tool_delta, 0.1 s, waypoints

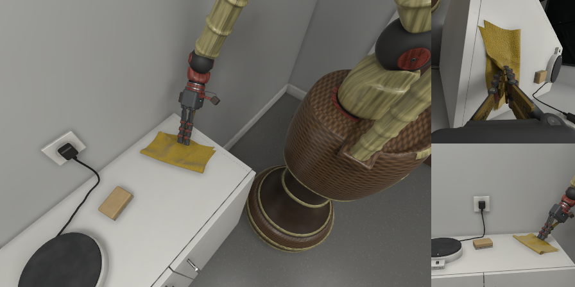R -111 668 456, -23 75 -62, -27 -67 -69, 2. Camera 703, 0 84 55, 100 0 0

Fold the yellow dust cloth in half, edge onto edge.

R503502501500500500498
